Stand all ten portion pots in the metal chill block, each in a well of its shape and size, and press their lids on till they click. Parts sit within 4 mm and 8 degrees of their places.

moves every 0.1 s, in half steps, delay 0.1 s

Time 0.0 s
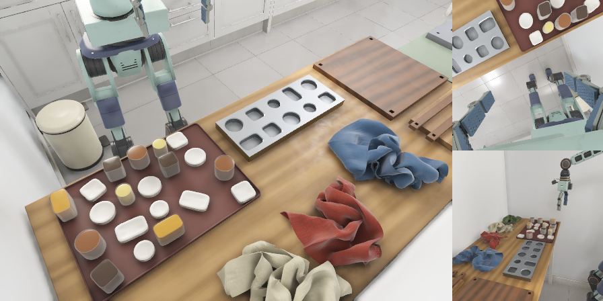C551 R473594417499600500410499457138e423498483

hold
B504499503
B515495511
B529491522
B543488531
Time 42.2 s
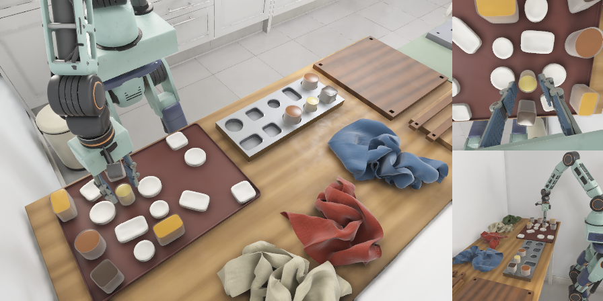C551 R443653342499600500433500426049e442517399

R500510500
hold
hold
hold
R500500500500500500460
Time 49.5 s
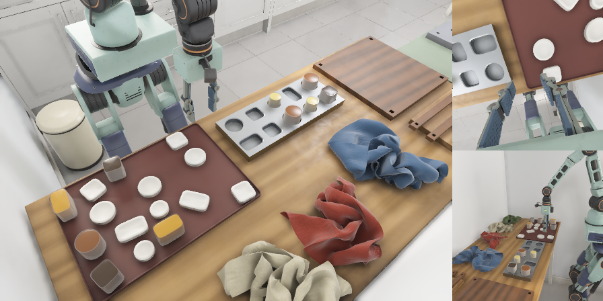C551 R480637389500600501418500442056e448501436

R408500447499510502500
R409500446499508502500
R409500446499508502500
R408502447499510502500
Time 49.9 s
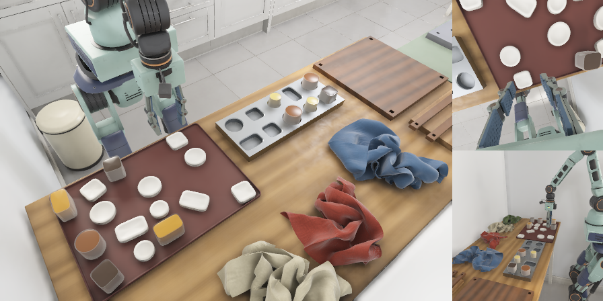C551 R462637378500600501415500447056e443501432

R410502448499510502500
R410506446499508502500
R409510446499508502500
R415522451499508502500e502518452
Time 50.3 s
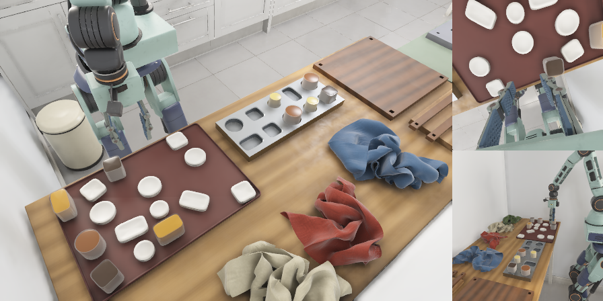C551 R440639365500600501411500454056e440503424

R429534458499508502500
R455536473
R479530488
R496518498
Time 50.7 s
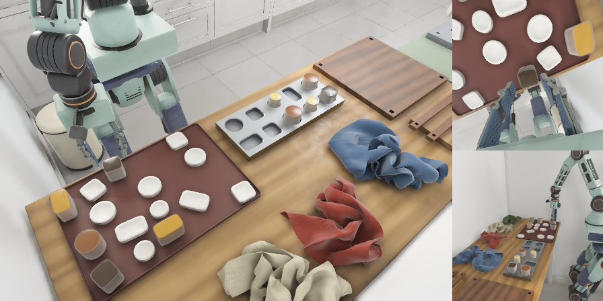C551 R432645360500600501410500456056e440507414

hold
hold
hold
R500506500
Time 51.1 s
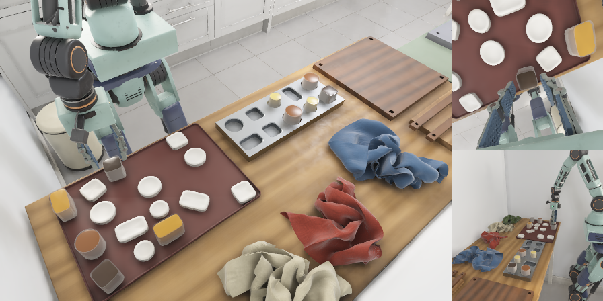C551 R432646360499600501410500456056e441507414

R501514503
R501524503
R500530500
R499528497
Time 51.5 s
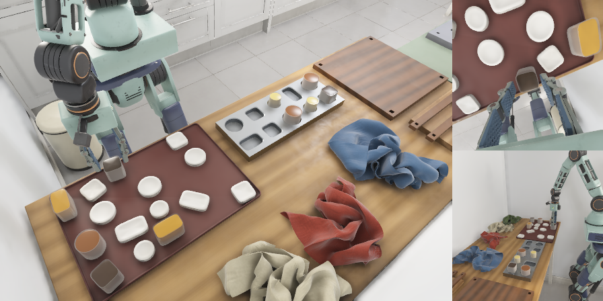C551 R432651361499600501410500456056e441509410

R500522500
hold
hold
R500500500
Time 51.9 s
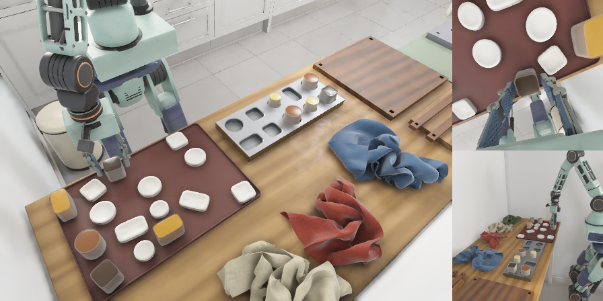C551 R432654361499600501410500456056e441511408

hold
R500500500500500500460
R500500500500500500460
R500500500500500500460
R500500500500500500460
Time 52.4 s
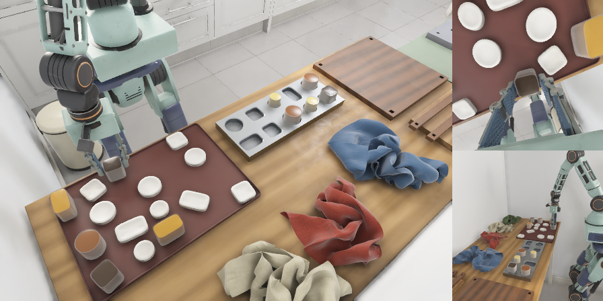C551 R432654361499600501410500456044e441511408

R500500500500500500490
R500500500500500500490
R500496500500500500490
R504474502
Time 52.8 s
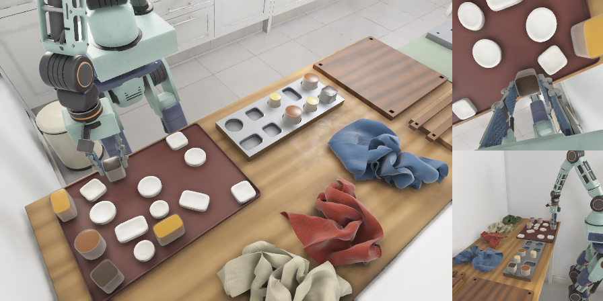C551 R432654361499600501410500456044e441510408

R513452506
R542444523
R573454541500498500500
R591470550500494500500
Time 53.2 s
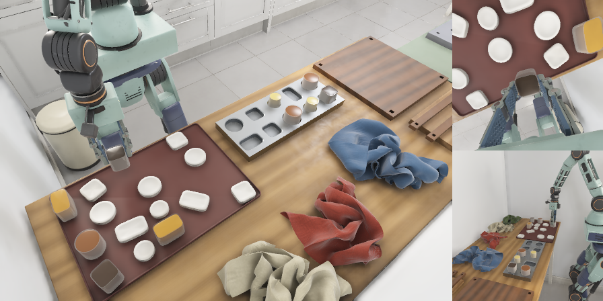C551 R444642367499600500411499455044e442505420

R598482554500494500500
R598492555503494499500
R598496554501494498500
R600500554501494498500
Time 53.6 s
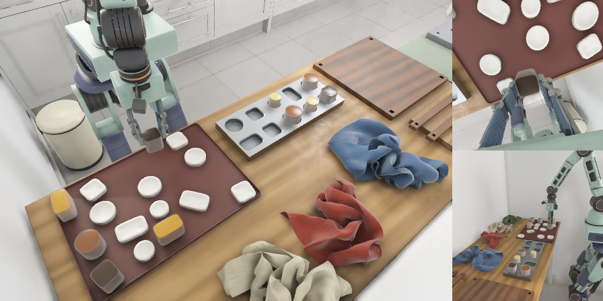C551 R462641377499600500413499451044e446502430

R599500556501494498500
R599500556501494498500
R598498555501494498500
R598498555501494498500
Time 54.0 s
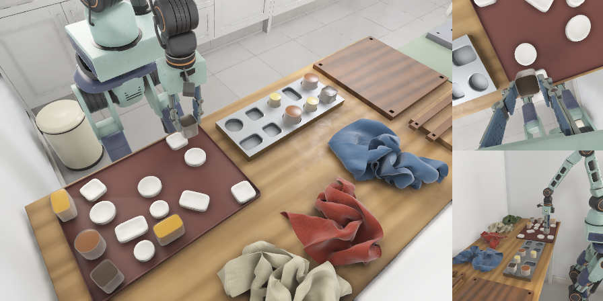C551 R484641389499600500415499448044e452503435

R599500556503494499500
R602500555501494498500
R598502554500494500500
R598502555500494500500e548520524
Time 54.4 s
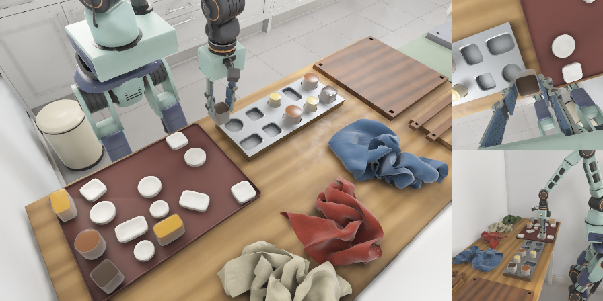C551 R508641403498600500418498443044e462506439

R598506555501494498500e548522524
R590512549501494498500
R573518541
R544520524
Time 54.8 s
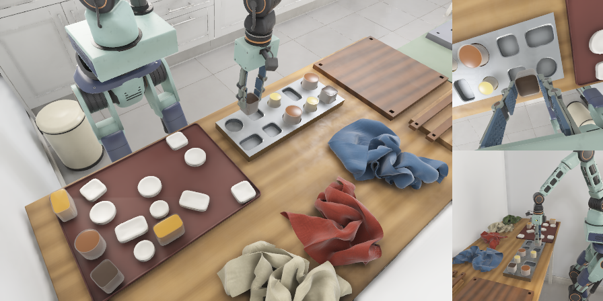C551 R525643412498600500419498441044e473511444

R514518507
R498510499
hold
hold
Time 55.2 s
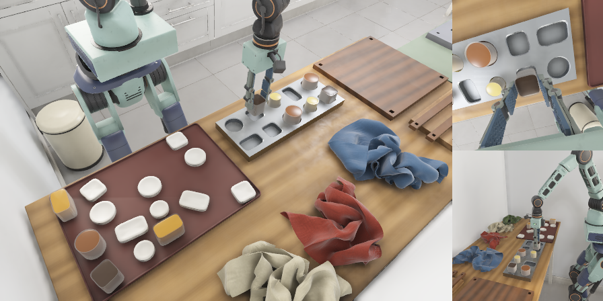C551 R527646413498600500419499441044e475513443

hold
R500508500
R500516500
R500520500
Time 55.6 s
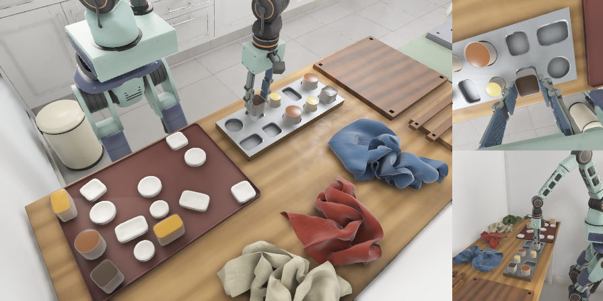C551 R527648413498600500419499441044e476514443

R500522500
R500522500
R500518500
R500510500
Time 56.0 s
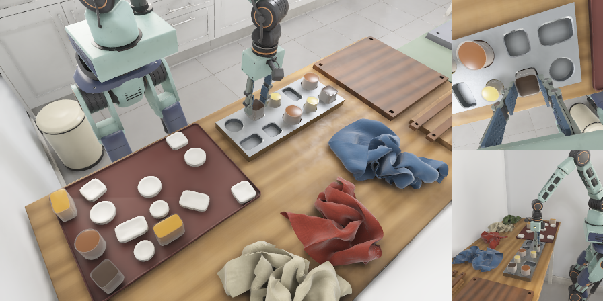C551 R527652413498600500419499441044e478516442

hold
hold
hold
R500500500500500500510
hold
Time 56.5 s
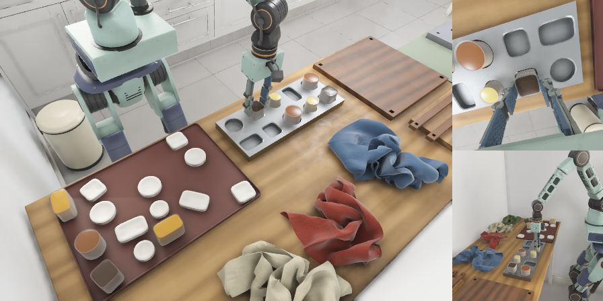C551 R527653413498600500419499441049e479516442

hold
hold
R500486500
R500462500
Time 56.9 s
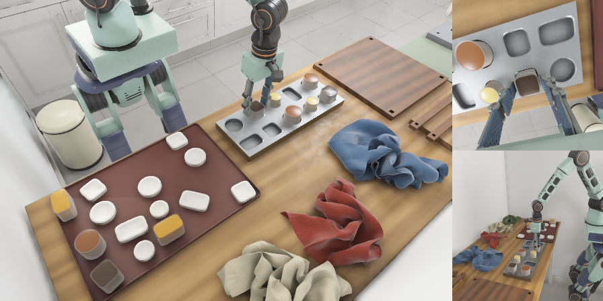C551 R527652413498600500419499441054e478515442

R492440494
R479430485
R454442471
R428468451
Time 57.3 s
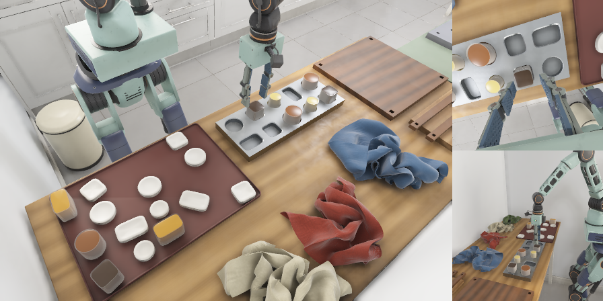C551 R522638410499600500419499441054e468508443

R415488442500502500500
R411496440
R410498439500502500500
R410500439
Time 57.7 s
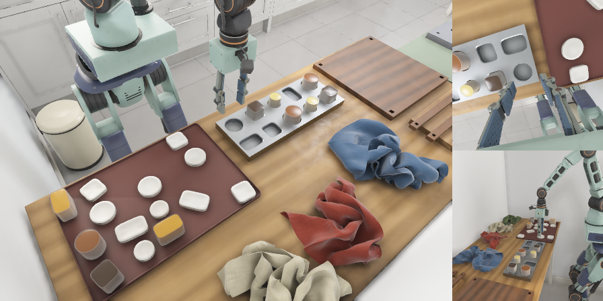C551 R500637395500600500419500442054e457504439

R410500439499502502500
R413500441499504502500
R413500441
R411500440
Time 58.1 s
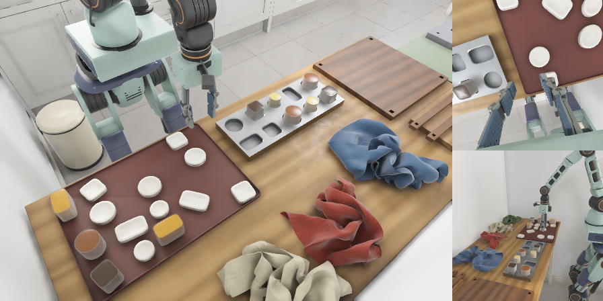C551 R480637382500600500418500443054e450503434

R410500439499502502500
R410500439
R411500440499502502500e491504473
R411500440
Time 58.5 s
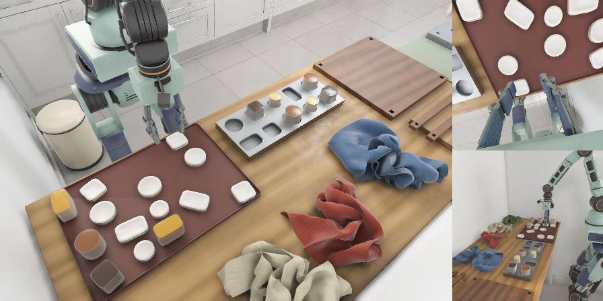C551 R463637371500600501417500444054e446503428

R410500439499502502500
R410500439
R411500440499502502500
R411500440
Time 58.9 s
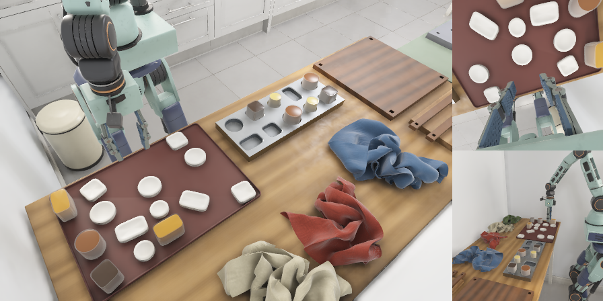C551 R443636358499600501416500445054e443505419

R410502439500502500500
R411504440498504499500
R411506440
R413510441
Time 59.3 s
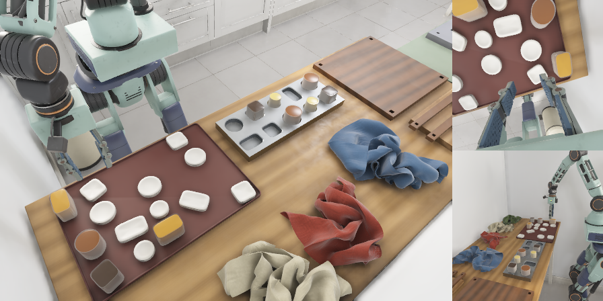C551 R424637344500600501415501447054e437509408

R418522446499502502500
R431536454
R455538469
R482530487
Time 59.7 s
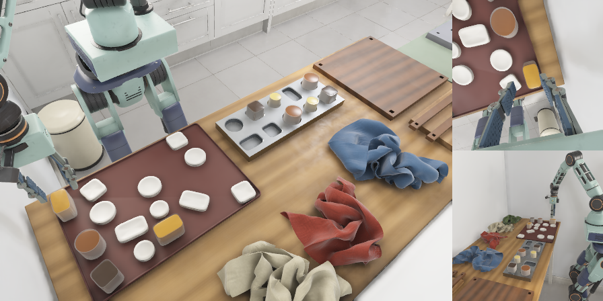C551 R408645334500600501415501448054e432517396

R498516499
R502506501
hold
R500500500
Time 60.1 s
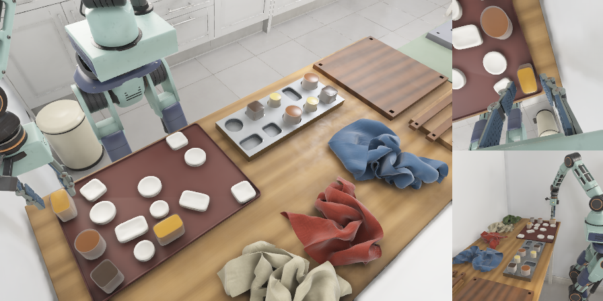C551 R408646334500600500415500448054e432518395

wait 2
R499506502500500500495
R498516504e508508493
R501526503e508512488
R500530500
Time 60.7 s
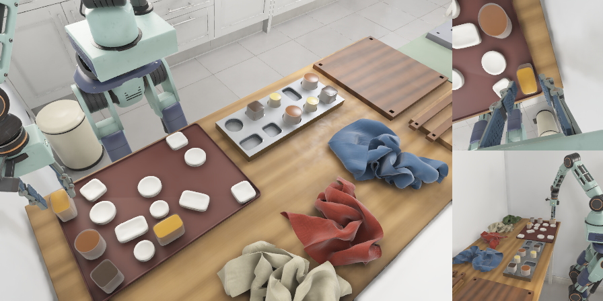C551 R408650335500600501415500448049e433519394

R500526500
R500520500
R500512500
hold
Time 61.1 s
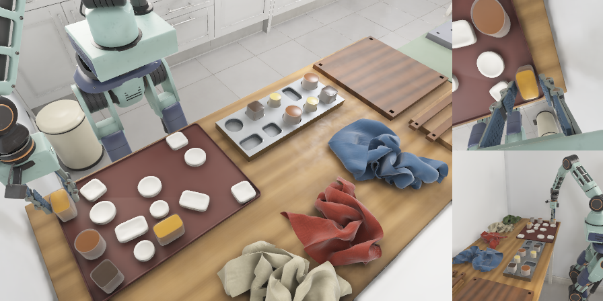C551 R408654335500600501415500448049e432522391

hold
hold
R500500500500500500460
R500500500500500500460
R500500500500500500460
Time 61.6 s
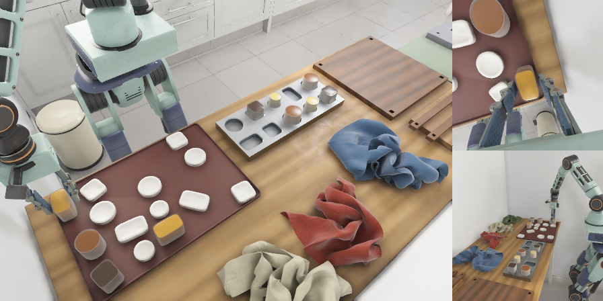C551 R408654335500600501415500448038e432522391

R500500500500500500462
hold
hold
R502486501
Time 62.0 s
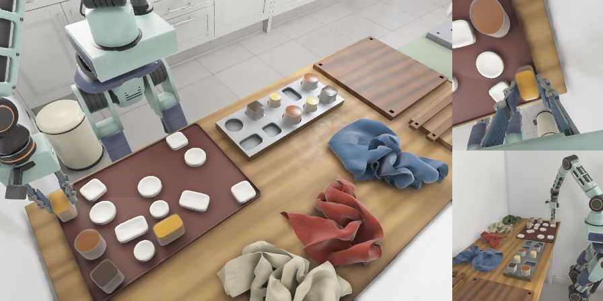C551 R408654335500600501415500448037e432522391

R504462502
R516440512
R541432529
R565440544
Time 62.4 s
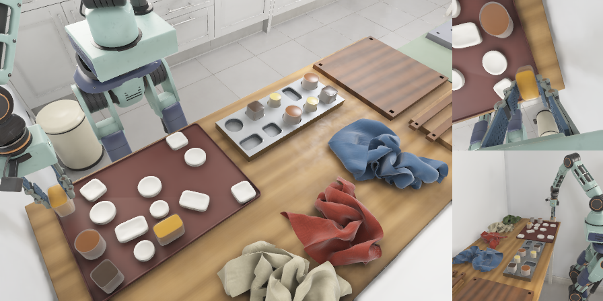C551 R411645336500600500415500448037e434515400

R582458554502498501500
R587476559
R589486560
R590492561501498498500
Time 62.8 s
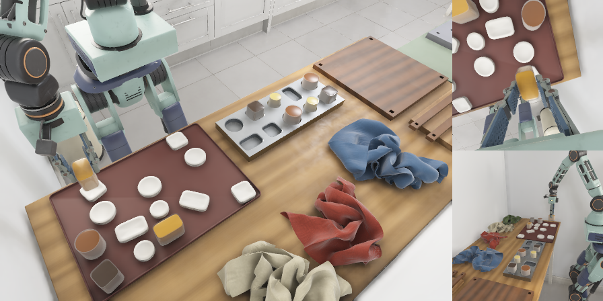C551 R431636350499600500415499447037e440507414

R592498562
R592500562
R590500561
R591498563503498499500
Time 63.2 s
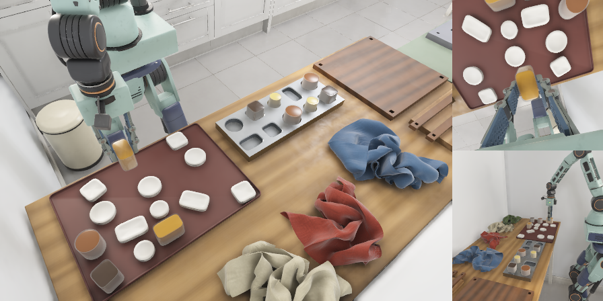C551 R451636363499600500416499446037e443503425

R591498563
R592500562501498498500
R590500561
R590500561501498498500
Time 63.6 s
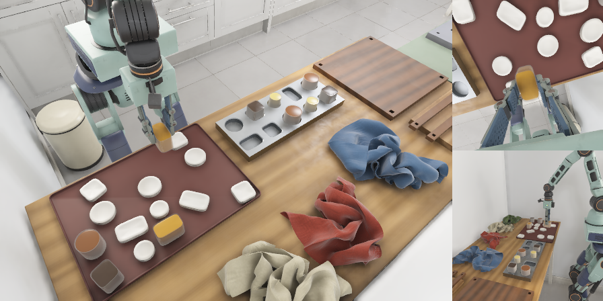C551 R469636376499600500417499445037e447502432

R590500562
R590500562
R591498563500498500500e532506525
R590498561e535508524
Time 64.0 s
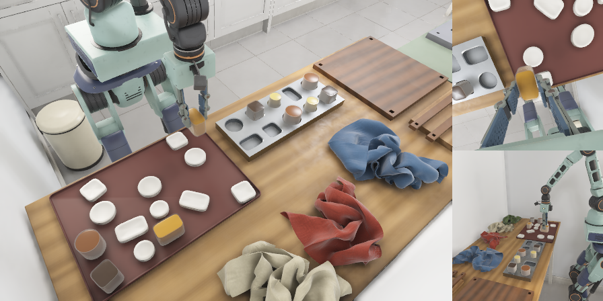C551 R489636389499600500417499444037e453502437

R592500562501498498500e537510521
R592500562
R591500563501498498500
R591500563
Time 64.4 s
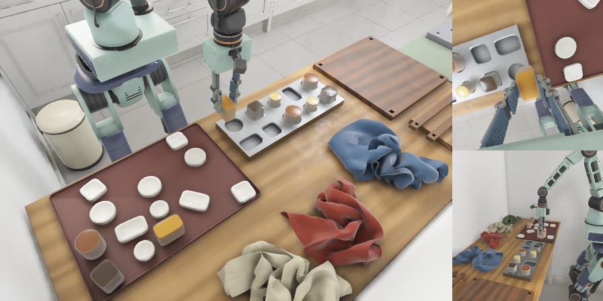C551 R511636404499600499418499443037e461505442

R590500562501498498500
R590500561501498498500
R590500561501498498500
R590500562501498498500
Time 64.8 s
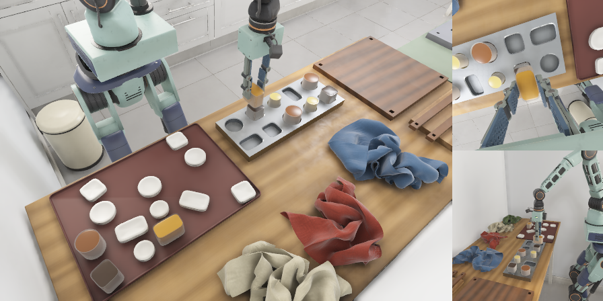C551 R531636418499600499418499442037e471510447

R590500562
R590504562501498498500
R592506562
R577520552501498498500
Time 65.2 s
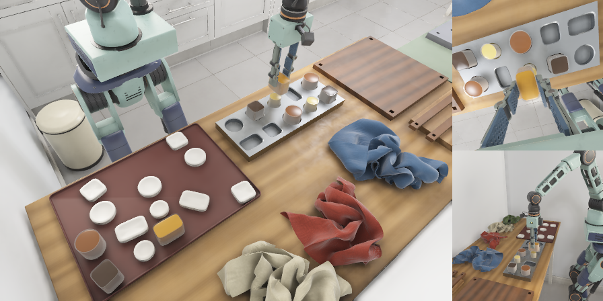C551 R551637431499600500419499441037e482518452

R552542535
R527548518
R510534507
R502516501
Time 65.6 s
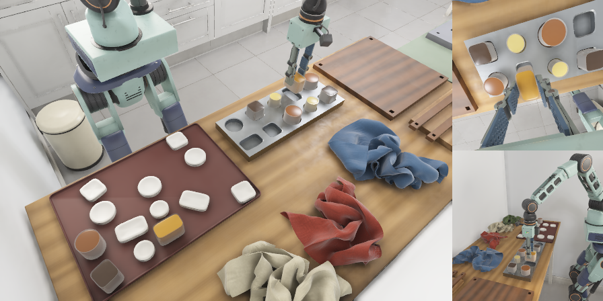C551 R559645437499600500419499441037e490525453

R499506497
hold
hold
hold
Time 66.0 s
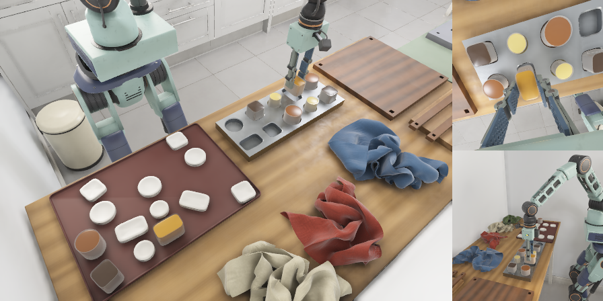C551 R559646437499600500420500441037e490525453

R500508500
R500516500
R500520500
R498522499
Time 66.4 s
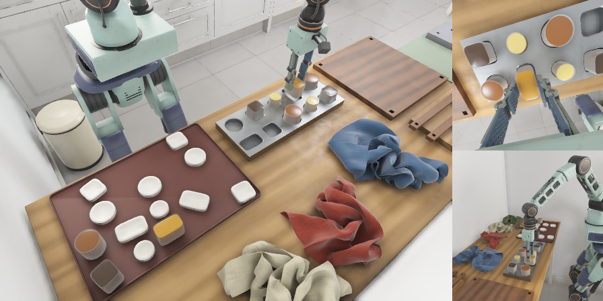C551 R559649437499600500420500441037e491526453

R498522499498500499500
R500518500
R499510502
hold
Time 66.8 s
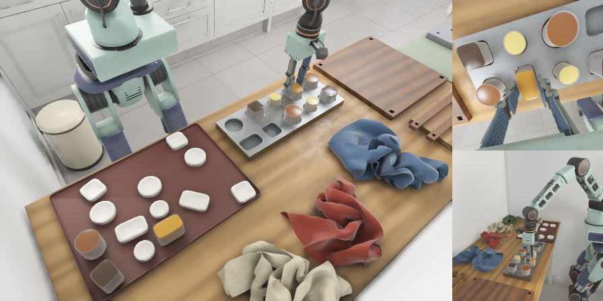C551 R559653437499600499420499441037e493528453

hold
R500500500500500500526
hold
hold
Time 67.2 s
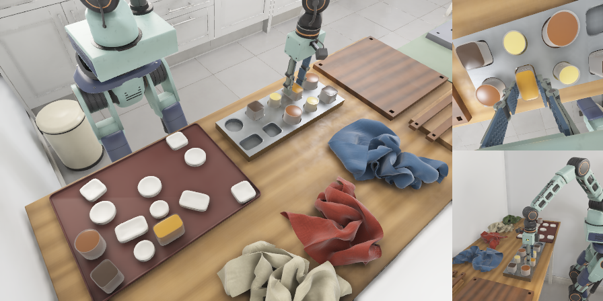C551 R559653437500600499420499441055e492528453

hold
hold
hold
R500486500
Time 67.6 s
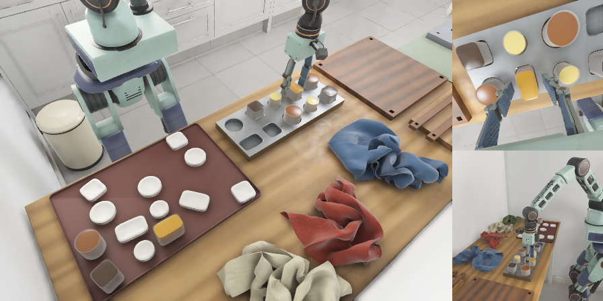C551 R559653437500600499420499441063e492528453

R500462500
R494440495
R484426483
R464436464e459460493
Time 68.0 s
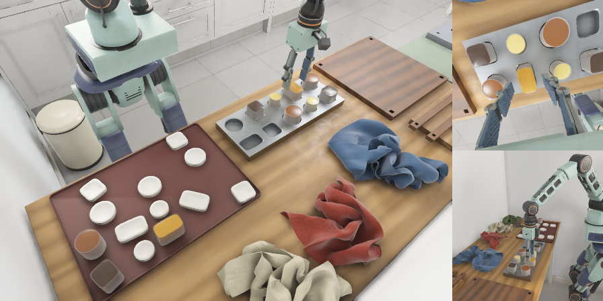C551 R556639434500600499420500441063e487522453

R442466442e459464484
R428488429
R423496421
R421498421
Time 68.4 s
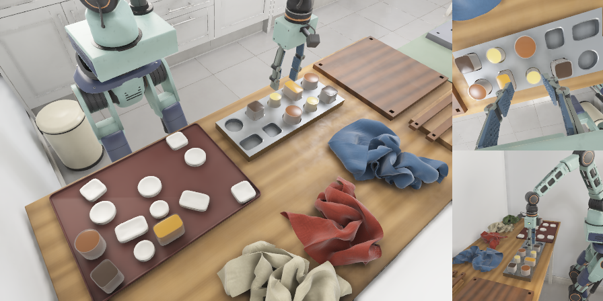C551 R543636420500600500420500441063e477514447

R422498423
R422498423499498502500
R422500423
R422500423
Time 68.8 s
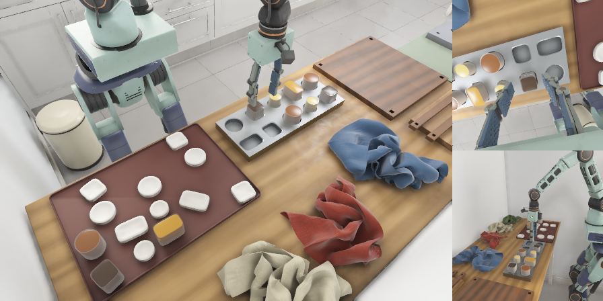C551 R525636404500600500420500440063e469510440

R423500421
R423500421
R420500422
R421500425
